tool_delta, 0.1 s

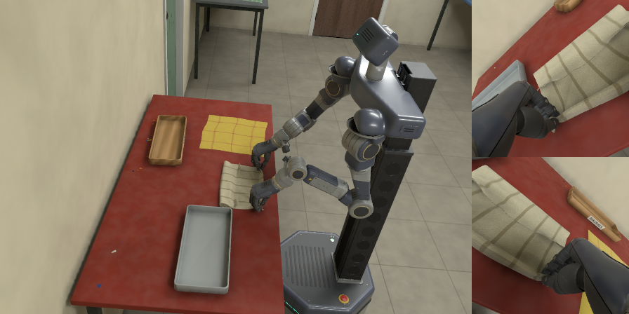R 193 1116 1431, 0 100 0, -100 0 5, 0, tips 15 38 125, 21 50 126, 4 50 126, -12 47 122, -28 49 109. L 180 1117 1195, 0 100 0, 100 0 -5, 0, tips 15 -39 125, 23 -50 126, 4 -49 125, -13 -47 122, -28 -49 109. Base. Camera 1135, 5 60 80, 100 -8 0

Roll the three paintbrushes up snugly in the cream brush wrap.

R499504489500500500500t504530487i499484493m501492495r500500500l500501500 L500496488500500500501t503473488i497517492m501508496r500500500l500500500 B500500500
